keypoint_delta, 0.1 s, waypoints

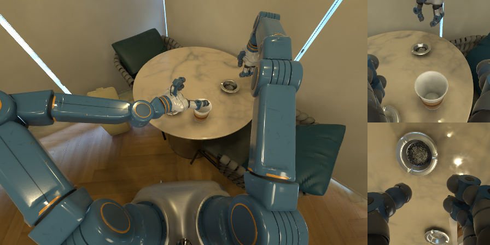R 292 488 631, -3 99 14, 18 14 -97, 38, tips 0 -31 116, 15 29 117, -15 29 117. L 30 430 409, 75 23 62, 64 0 -77, 112, tips 0 68 116, 15 -66 117, -15 -66 117. Camera 1426, 0 84 54, 100 0 0

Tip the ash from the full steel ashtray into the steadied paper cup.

R499518501501501499502501499t500500500i500500499m500500499 L500519499497501504503501497t500500499i500499500m500499500
